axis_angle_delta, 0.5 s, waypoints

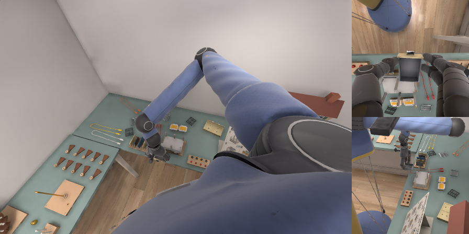R 432 -83 119, 1 1 -100, 76 66 1, 55, tips 0 -39 176, 15 39 178, -15 38 178. Base. Camera 122 -40 937, 53 -30 -79, -49 -87 0

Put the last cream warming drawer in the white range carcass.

position: 0.1 -2.3 -6.4; rotation: 0.06 0.11 0.99 2.9; gripper: 4.1; thumb: 0.0 1.1 -0.3; index: 0.0 -1.0 -0.2; middle: 0.0 -0.9 -0.2
base: 0.0 0.0 0.0
